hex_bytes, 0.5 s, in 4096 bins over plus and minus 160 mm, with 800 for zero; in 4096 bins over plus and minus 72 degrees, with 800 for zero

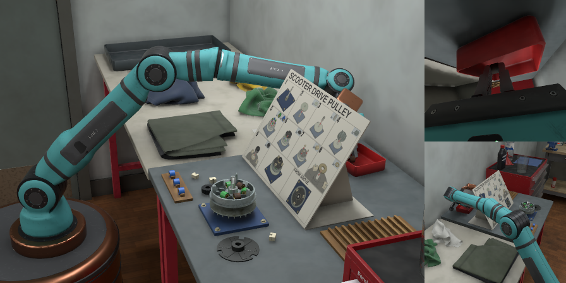R 399 753 1534, 10 73 -67, 99 1 15, 15. Base. Camera 786, 0 42 91, 100 1 0

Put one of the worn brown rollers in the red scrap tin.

82080182A800800800FEE800800800
